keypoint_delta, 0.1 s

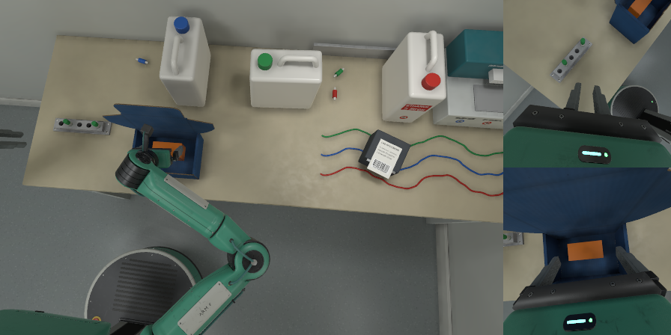R -299 920 248, 2 87 49, 100 -1 -2, 110. L -715 874 267, 45 87 20, 43 -1 -90, 24. Base. Camera 1883, -2 98 20, 100 2 0

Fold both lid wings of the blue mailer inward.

R538477499524502480443503509 L538495520499502489507502492 B500500500
